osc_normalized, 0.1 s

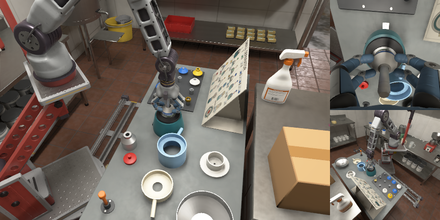R 549 -351 901, 0 0 -100, 71 -71 1, 40, tips 19 -29 130, 18 27 130, -18 27 131, -18 -28 131. Base. Camera 153 -955 1625, 37 60 -71, 83 -55 -3

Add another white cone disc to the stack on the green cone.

[0.000, 0.000, 0.013, 0.000, 0.000, 0.000, 0.31, 0.000, 0.000, 0.000, 0.000, 0.009, 0.003, 0.000, 0.010, 0.000, 0.000, 0.000, 0.000, 0.000, 0.000, 0.000]
